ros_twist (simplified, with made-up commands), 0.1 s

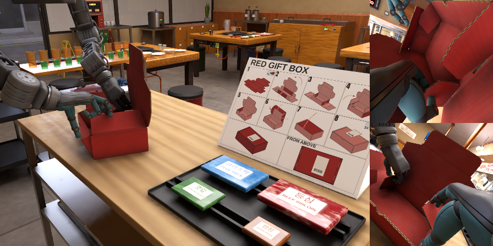R 109 -339 924, 37 16 -91, 85 35 41, 94, tips 15 -7 124, 24 102 126, 6 101 125, -10 41 66. L 219 -123 865, 49 6 -87, -14 99 -1, 0, tips 18 -36 106, 20 -50 107, 6 -45 63, -10 -43 56. Base. Camera 156 -1242 1262, 23 90 -37, 97 -25 -1

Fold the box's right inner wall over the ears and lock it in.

right_twist: {linear: {x: 0.000, y: 0.000, z: 0.000}, angular: {x: 0.00, y: 0.00, z: 0.00}}
right_gripper: {position: 0.091}
right_thumb: {thumb_x: 0.000, thumb_y: 0.000, thumb_z: 0.000}
right_index: {index_x: 0.000, index_y: 0.000, index_z: 0.000}
right_middle: {middle_x: 0.000, middle_y: 0.000, middle_z: 0.000}
right_ring: {ring_x: 0.000, ring_y: 0.000, ring_z: 0.000}
left_twist: {linear: {x: 0.000, y: 0.000, z: 0.000}, angular: {x: 0.00, y: 0.00, z: 0.00}}
left_gripper: {position: 0.000}
left_thumb: {thumb_x: 0.000, thumb_y: 0.000, thumb_z: 0.000}
left_index: {index_x: 0.000, index_y: 0.000, index_z: 0.000}
left_middle: {middle_x: 0.000, middle_y: 0.000, middle_z: 0.000}
left_ring: {ring_x: 0.000, ring_y: 0.000, ring_z: 0.000}
cmd_vel: {linear: {x: 0.000, y: 0.000}, angular: {z: 0.00}}
